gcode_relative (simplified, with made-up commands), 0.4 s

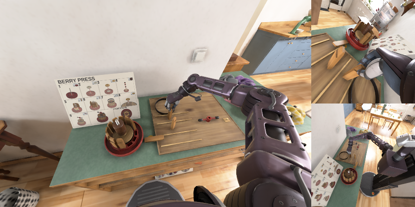R 499 -178 913, -1 12 -99, -6 99 12, 5, tips 13 29 104, 21 47 105, 5 48 105, -8 34 53, -17 33 48. Base. Camera 129 -18 1386, 67 -13 -74, -19 -98 0

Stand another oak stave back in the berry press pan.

G91 G1 X0.0 Y-0.4 Z24.3 A0.0 B0.0 C0.0 S0.0
M100 (thumb) -1.0 -0.6 0.2
M100 (index) -0.4 -1.0 -0.5
M100 (ring) 0.1 -0.1 -1.0
M100 (little) 0.1 0.1 -2.9
